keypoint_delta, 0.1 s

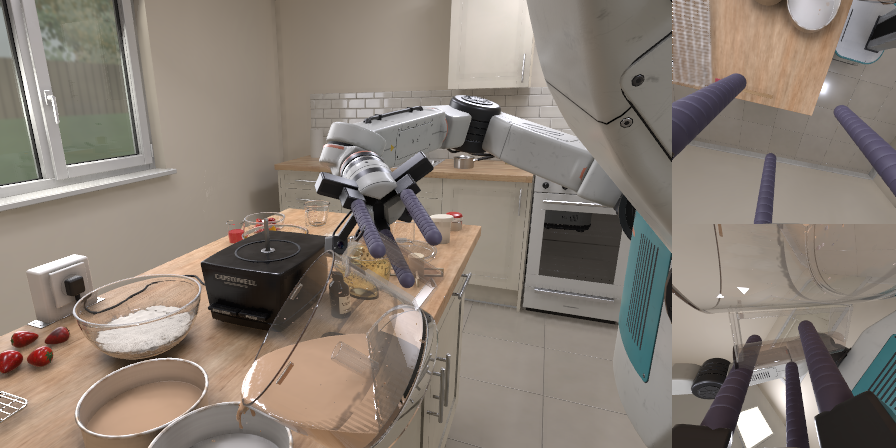R 69 161 440, 19 33 -92, 10 93 36, 52. L -317 52 193, 3 99 16, 100 -4 3, 116. Camera 1388, -1 27 96, 100 2 0

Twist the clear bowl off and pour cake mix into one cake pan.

R492496501501503501502493497 L501500500
